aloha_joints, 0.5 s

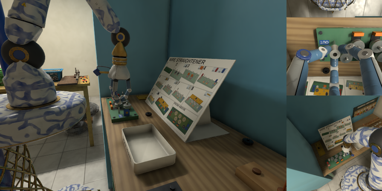R joints -7 15 -11 133 7 37 -70, 368 -6 90, -7 4 -100, 49 87 0, 17, tips 0 -15 146, 16 9 146, -14 8 146. Torso joints 536. Base. Camera 285 -586 280, 31 90 -29, 95 -32 1
[-0.125, 0.258, -0.186, 2.314, 0.129, 0.652, -1.217, 0.12, 0.000, -0.015, 0.146, 0.016, 0.009, 0.146, -0.014, 0.008, 0.146, 0.536, 0.000, 0.000, 0.000]

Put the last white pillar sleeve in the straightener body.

[-0.123, 0.267, -0.184, 2.316, 0.134, 0.641, -1.221, 0.01, 0.000, -0.008, 0.143, 0.009, 0.004, 0.142, -0.005, 0.003, 0.142, 0.536, 0.000, 0.000, 0.000]
